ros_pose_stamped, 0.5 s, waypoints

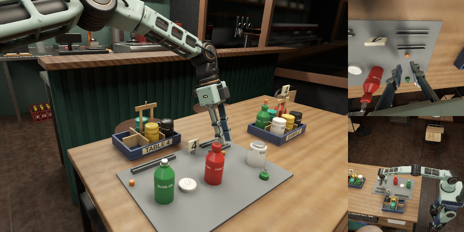R 715 -61 84, 8 -38 -92, 97 23 -1, 30. Base. Camera 181 -465 416, 57 73 -37, 79 -61 2
pose: {position: {x: 0.7148, y: -0.0612, z: 0.0840}, orientation: {x: 0.610, y: 0.768, z: -0.125, w: 0.151}}
gripper: {position: 0.0298}
base: {forward: 0.0000, left: 0.0000, turn_left: 0.000}

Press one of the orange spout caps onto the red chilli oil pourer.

pose: {position: {x: 0.7237, y: -0.0569, z: 0.0571}, orientation: {x: 0.617, y: 0.762, z: -0.123, w: 0.155}}
base: {forward: 0.0001, left: 0.0000, turn_left: 0.000}
